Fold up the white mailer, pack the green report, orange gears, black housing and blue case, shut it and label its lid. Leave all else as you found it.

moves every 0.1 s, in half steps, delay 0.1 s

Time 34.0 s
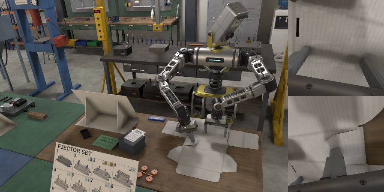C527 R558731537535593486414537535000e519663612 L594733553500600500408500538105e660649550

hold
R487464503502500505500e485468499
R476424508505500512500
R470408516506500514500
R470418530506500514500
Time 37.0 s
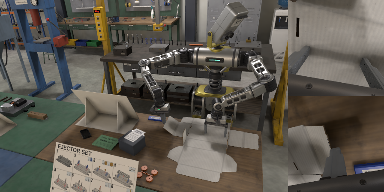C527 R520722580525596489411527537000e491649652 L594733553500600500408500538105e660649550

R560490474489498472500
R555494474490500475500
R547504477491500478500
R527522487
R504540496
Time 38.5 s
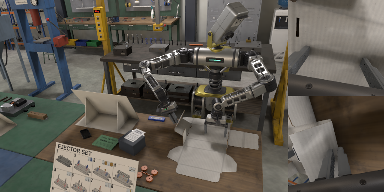C527 R537719573541588477418547534009e492651651 L594733553500600500408500538105e660649550

hold
hold
R490504538505498503503
R482506576507498508503
R491512594509498509495
R506518595511498510488
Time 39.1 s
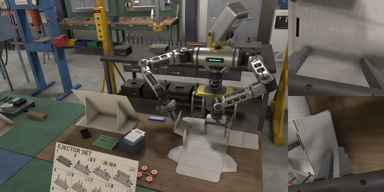C527 R534719584538590480416543534012e490649661 L594733553500600500408500538105e660649550

R515522590511498510500
R521522584510498512500
R523524552511500519500
R526526520514500525500
R526526502514500530500e504516428
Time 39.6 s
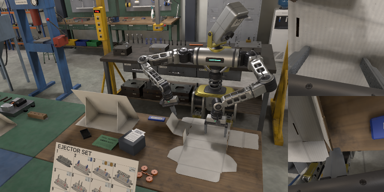C527 R540725604525596489411527537000e490650666 L594733553500600500408500538105e660649550

R521524497513500529500e509516424
R517522497510500525500e512516432
R511524496508500520500
R508526497506500514500
R508526497
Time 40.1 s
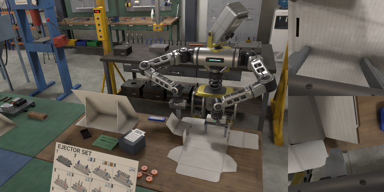C527 R545731604503600498408504538000e492653651 L594733553500600500408500538105e660649550

R513518496
R518506491
R516502490
R510500494
R510486494
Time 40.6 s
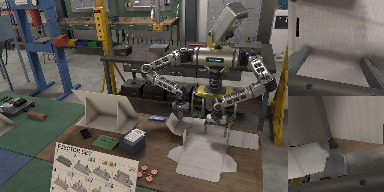C527 R548734604500600500408500539000e494656645 L594733553500600500408500538105e660649550

R513468493
R516460490
R519462489
R524464487
R528466485
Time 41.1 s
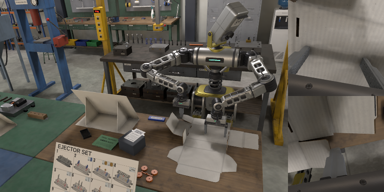C527 R550725603499600500408499539000e494653643 L594733553500600500408500539105e660649550

R533472483
R536478482
R550486476497500492500
R562496470496500487500
R564504470492500480500
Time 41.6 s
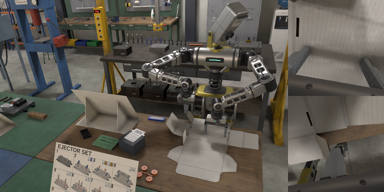C527 R558718599501600499408501538000e497652636 L594733553500600500408500539105e660649550

R563514471490500475500
R558528473487500471500
R553540475487500471500
R542550478489498472500
R533554483490498475500e503532517
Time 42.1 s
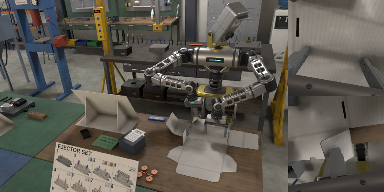C527 R576725592526596489411528537000e501663634 L594733553500600500408500539105e660649550

R518536491492500485500
R504514496
hold
hold
R490470502502502514500
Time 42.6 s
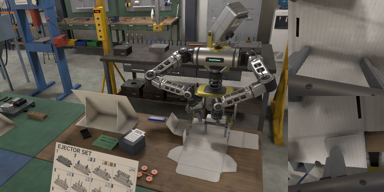C527 R580731590535593485414538535000e501665636 L594733553500600500408500539105e660649550

R479436505501502530531
R477420506498502535500
R472424511500504536540
R464438522500504536525
R456458534501502534500
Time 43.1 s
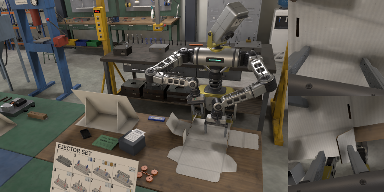C527 R574714593508598484408514537056e502654627 L594733553500600500408500539105e660649550

R461500534502502523500
R471538528501502512500
R484552514 L502526501
R496550503501500503460 L502530501
R507530495502500501460 L501532503
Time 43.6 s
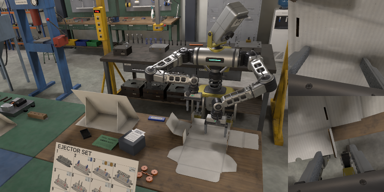C527 R567718600494598484408501538056e502656628 L594733553500600500408500539105e660649550

R513510491500500500460 L501534503
R511502492500500500484 L501536503
R502500492500500500500
R493490479493500501500
R486480462485500504500
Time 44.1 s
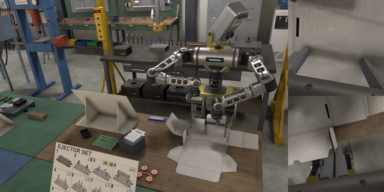C527 R569721600492598484408499538002e504658626 L594733553500600499408500539105e660649550

R481472448479500507500
R480474441473500509500
R480480437471502508500
R478488433475502505500
R478498436492504498500
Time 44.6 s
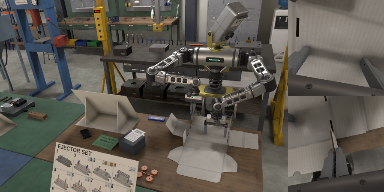C527 R565716591487595472407498537003e503654625 L594733552499600499407500537105e659649550

R480506441511504492500
R480514445524504487500
R482520451532504485500
R486526457536504482500
R487530460536504482500
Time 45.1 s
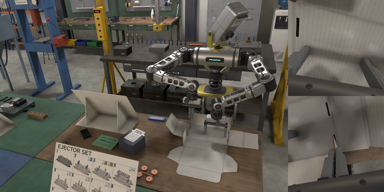C527 R560717579496600494407499537002e505652622 L594733552499600499407500537105e659649550

R487534462535504484500
R490536466532504485500
R494530477516504490500
hold
hold
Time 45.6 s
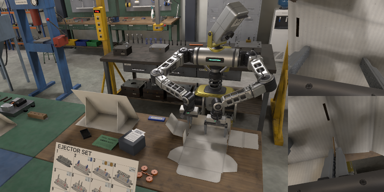C527 R558722574510596525407500537002e511655616 L594733552500600499407500537105e659649550

R500514491
R498502495500500500500
hold
R500502496
hold
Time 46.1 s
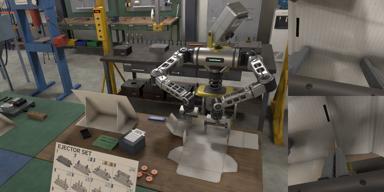C527 R558722573509597524407499536002e511655616 L594733552500600499407500537105e659649550

R499502497500500500500
hold
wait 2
R499504497503500499540
R499504497503500499540
R499502497501500498540
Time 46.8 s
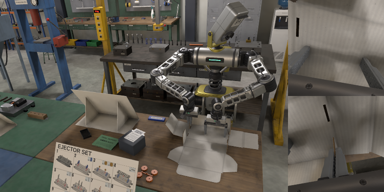C527 R558722573509597524407499536002e511655616 L594733552500600499407500537105e659649550

R499502497500502500540
R499502497502502501540
R500504496503500499540
R500504496503500499540
R497502496501500498510
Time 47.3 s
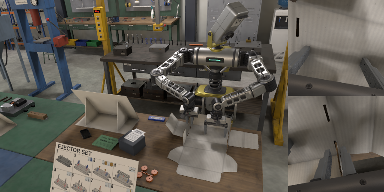C527 R558722573509597524407499536044e511655616 L594733552500600499407500537105e659649550

R497502496500500500510
R487506471493504501500
R471510432487504504503
R458508410487500504500
R455502406488498505500
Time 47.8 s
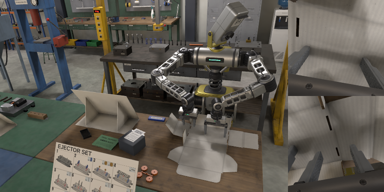C527 R555723567508598519408500538057e512655615 L594733552500600499407500537105e659649550

R454498408488500505500
R458498414488500505500
R462500423489498504500
R468500435492498503460
R484500452494500504460
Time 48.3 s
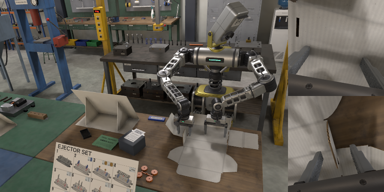C527 R543722542504600508407500537056e525654605 L594733552500600499407500537105e659649550

R503502472496500503460
R511504487499500502484
R505504494500500500500
hold
hold
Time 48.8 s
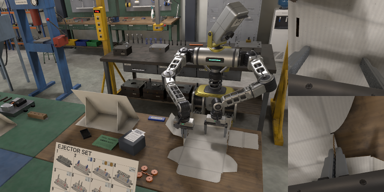C527 R543722537502600506407500537002e528654603 L594733552500600499407500537105e659649550

R505496507506500496500
R512484521518500491500
R519476538530500486500
R524474546532498485500
R527478549532498485500
R530484553535498484500
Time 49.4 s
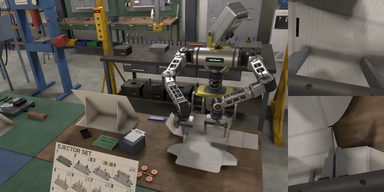C527 R545719543507598519408499538003e529653602 L594733553500600500408500539105e659649550

R528494547521496488500
R525502544502496496500
R524510541485494504500
R524518541473494509500
R523524543467496513500
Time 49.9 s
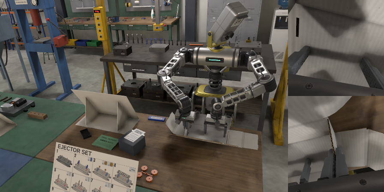C527 R550717554507598519408499539003e516652611 L594733553500600499408500539105e659649550

R522532542465496512500
R521538539467496513500
R519546534467496513500
R517546529470496512500
R512536517484496505500
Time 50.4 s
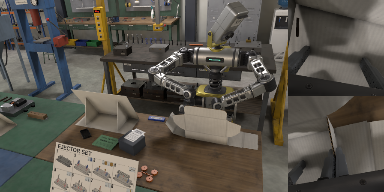C527 R553721563491597479408500539003e506654622 L594733553500600499408500539105e659649550

hold
hold
L506528501
R504518500 L507494504501492498500
L508458506501486498500
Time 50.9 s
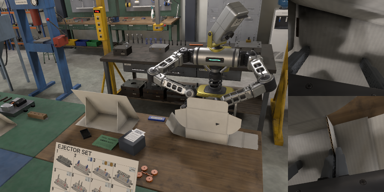C527 R554723565489596473408500539003e505655623 L594733553500600499408500539105e660649550

L503434504499470502500
L501438503501454503503
L501450503502448501500
L501452503501448498500
L503452504501448498500
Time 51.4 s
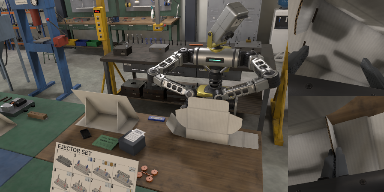C527 R554723564489596474408500538002e505655623 L595718555500600500400500503108e664641549

L505452503500448500500
L517458506500448500500
L527466509500446500500
L537480512500448500500
L544490511500448500500e543484504
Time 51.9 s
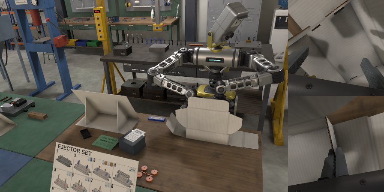C527 R554723564489596474408500538002e505655623 L598707557500600500409500459108e668636549

L547496512500448500500
L547500512501448498500
L547502512503448499500
L548504511502448501500
L546516507500456500500
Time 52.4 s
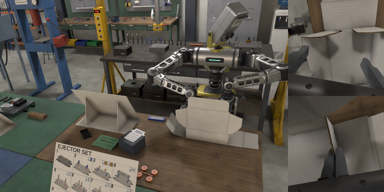C527 R554723564489596474408500538002e505655623 L613705561500600500444500417108e684634551

L538530504501468498500
L522544496501482498500
L504548487
L491526473
L484498461
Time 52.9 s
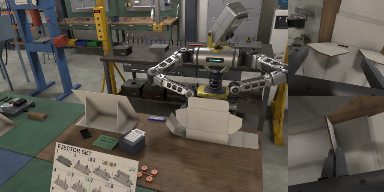C527 R554723564489596474408500538002e505655623 L619714560500600500462500407108e688638552

L482488455
L478494454499500502494e482488496
L479502452e482496496
L482510455500500500493e480508495
L488518470e486510497
